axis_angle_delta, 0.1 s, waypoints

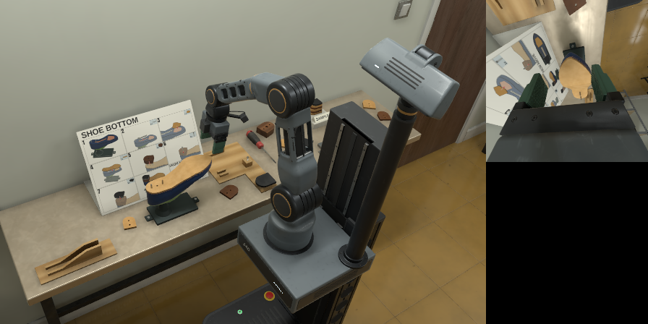R 116 -383 241, 11 -1 -99, 4 100 -1, 76. Base. Camera 779 696 1293, -44 -60 -67, -84 54 7

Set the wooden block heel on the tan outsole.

position: 0.1 0.0 0.0; rotation: 0.22 0.96 0.19 0.3
base: -3.8 0.0 -0.5
